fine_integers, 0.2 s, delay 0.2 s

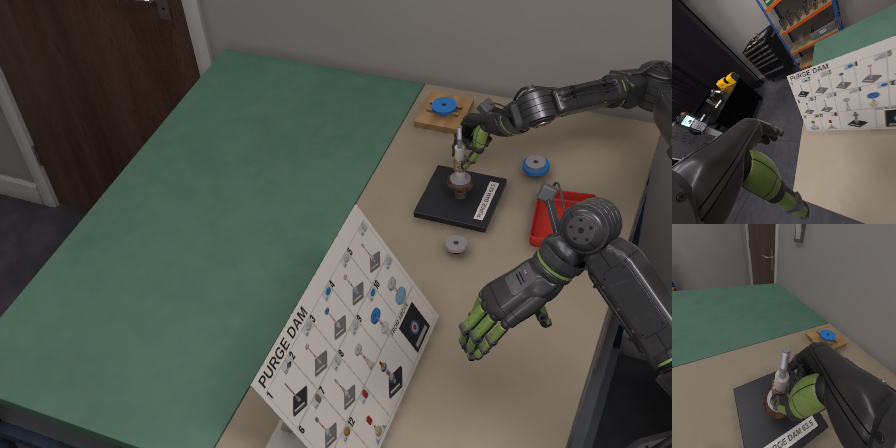R 392 -561 125, 50 9 -86, 16 -99 -1, 13, tips 15 27 125, 15 68 125, 6 44 74, -10 40 66, -22 39 60. L 525 75 364, 0 0 -100, -100 0 0, 96, tips 15 12 123, 21 -106 124, 4 -106 125, -13 -107 122, -28 -104 102. Base. Camera 838 887 1459, -8 -71 -70, -97 21 -10
39244,-56076,12514,-29771,-2427,-8038,1342,1492,2744,12501,1480,6820,12546,647,4353,7411,-970,4043,6605,-2160,3941,6004,52508,7505,36432,-22211,22215,39,9600,1504,1197,12309,2111,-10564,12424,395,-10617,12530,-1256,-10691,12154,-2815,-10437,10222,0,0,0

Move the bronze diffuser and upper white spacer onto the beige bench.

39250,-56102,12509,-29775,-2426,-8036,0,1693,4710,11841,1796,5000,11961,647,4354,7111,-970,4043,6305,-2040,3941,5687,52525,7495,36428,-22206,22208,32,9600,1503,1196,12309,2112,-10563,12425,395,-10617,12530,-1257,-10692,12153,-2816,-10436,10223,6,-21,-2
